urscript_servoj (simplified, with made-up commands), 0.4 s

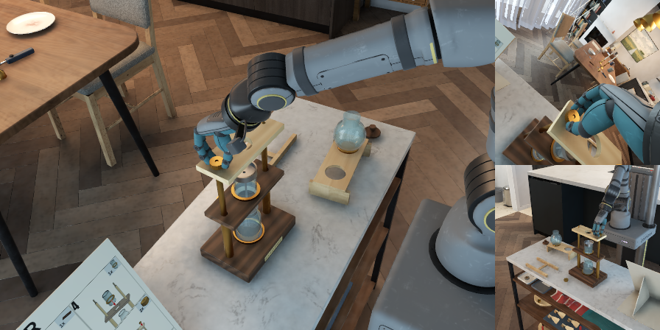R joints -17 3 4 109 -25 36 40, 491 133 302, 0 0 -100, 100 -5 0, 18, tips 10 24 104, 18 55 105, 4 55 104. Torso joints 574. Base. Camera 117 589 843, 41 -60 -69, -85 -52 -5
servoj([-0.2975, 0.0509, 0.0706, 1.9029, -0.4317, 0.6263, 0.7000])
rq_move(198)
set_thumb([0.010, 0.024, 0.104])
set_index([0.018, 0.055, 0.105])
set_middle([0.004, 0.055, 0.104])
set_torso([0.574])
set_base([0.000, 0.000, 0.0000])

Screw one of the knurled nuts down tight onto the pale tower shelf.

servoj([-0.1801, 0.0527, 0.0716, 1.8983, 0.0917, 0.5557, -0.1462])
rq_move(179)
set_thumb([0.010, 0.021, 0.104])
set_index([0.018, 0.057, 0.105])
set_middle([0.004, 0.059, 0.104])
set_base([0.000, 0.000, -0.0001])
